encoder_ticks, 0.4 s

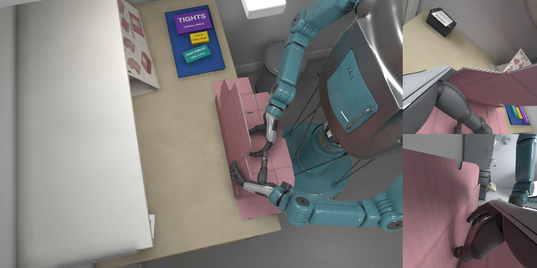R joints 17 25 -60 104 2 -26 -39, 409 15 17, 79 11 -60, -8 99 8, 60, tips 15 9 124, 22 84 126, 4 85 125. L joints 8 22 -9 105 72 -56 51, 455 104 138, -5 -98 -18, -90 -3 43, 96, tips 15 12 123, 21 -95 127, 4 -107 125. Torso joints 349. Base. Camera 641 353 1135, -5 -35 -94, -98 21 -2
2240,2330,1368,3235,2067,1750,1605,60,15,9,124,22,84,126,4,85,125,2136,2301,1949,3243,2865,1413,2632,96,15,12,123,21,-95,127,4,-107,125,349,0,0,2048

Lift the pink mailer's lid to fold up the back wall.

2241,2328,1363,3221,2074,1750,1609,57,28,14,124,24,88,126,4,85,126,2001,2301,1955,3323,2849,1516,2487,96,15,12,123,20,-95,126,4,-106,125,349,0,0,2048
